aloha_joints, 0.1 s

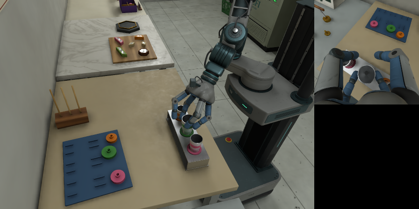R joints 65 -115 14 118 17 12 152, 509 160 134, 57 26 -78, -21 -87 -44, 67, tips 0 -42 156, 42 0 156, 0 44 157, -45 0 157. Torso joints 581. Base. Camera 816 672 735, -27 -70 -67, -94 34 2
[1.132, -2.012, 0.240, 2.056, 0.288, 0.207, 2.656, 0.42, 0.000, -0.042, 0.156, 0.042, 0.000, 0.156, 0.000, 0.044, 0.157, -0.045, 0.000, 0.157, 0.581, 0.000, 0.000, 0.000]

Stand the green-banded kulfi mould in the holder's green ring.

[1.132, -2.012, 0.238, 2.056, 0.289, 0.208, 2.656, 0.47, 0.000, -0.049, 0.157, 0.049, 0.000, 0.157, 0.000, 0.049, 0.158, -0.049, 0.000, 0.158, 0.581, 0.000, 0.000, 0.000]
